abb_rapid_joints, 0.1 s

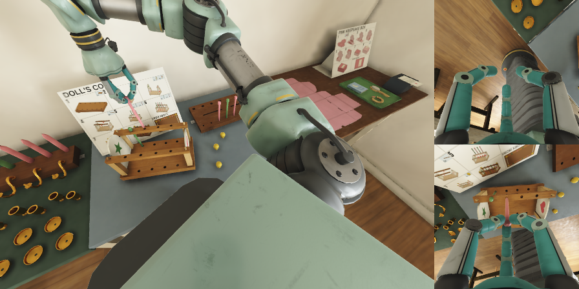R joints 105 22 -91 73 -121 123 -11, 575 -130 310, 0 -1 -100, -94 -34 1, 9, tips 0 -11 146, 12 7 146, -11 6 146. L joints 109 74 -80 124 -124 142 -37, 339 369 321, 0 0 -100, 81 -58 0, 38, tips 0 27 146, 24 -14 147, -23 -14 147. Torso joints 364. Base. Head -46 54. Camera 77 -51 608, 40 -42 -81, -72 -70 0
T_ROB_R: MoveAbsJ [105.3,22.0,-90.7,72.7,-121.0,123.3,-11.3], vmax, fine, tool0;
T_ROB_R: g_MoveTo 8.8;
T_ROB_R: Set_thumb [0.0,-11.2,145.8];
T_ROB_R: Set_index [11.6,6.9,145.6];
T_ROB_R: Set_middle [-10.7,6.3,145.7];
T_ROB_L: MoveAbsJ [108.7,74.1,-79.8,124.1,-124.4,141.7,-36.7], vmax, fine, tool0;
T_ROB_L: g_MoveTo 38.3;
T_ROB_L: Set_thumb [0.0,27.4,146.3];
T_ROB_L: Set_index [23.7,-13.9,146.5];
T_ROB_L: Set_middle [-22.9,-13.5,146.5];
Set_torso [363.9];
Set_base [0.0,0.0,0.0];
Set_head [-45.8,54.3];

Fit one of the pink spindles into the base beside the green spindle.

T_ROB_R: MoveAbsJ [104.8,22.1,-90.6,73.2,-121.2,122.8,-10.7], vmax, fine, tool0;
T_ROB_R: g_MoveTo 0.0;
T_ROB_R: Set_thumb [0.0,-0.3,139.9];
T_ROB_R: Set_index [-3.2,-2.1,136.7];
T_ROB_R: Set_middle [4.0,-2.6,136.9];
T_ROB_L: g_MoveTo 38.7;
T_ROB_L: Set_thumb [0.0,27.8,146.5];
T_ROB_L: Set_index [24.0,-13.9,146.6];
T_ROB_L: Set_middle [-23.2,-13.8,146.7];
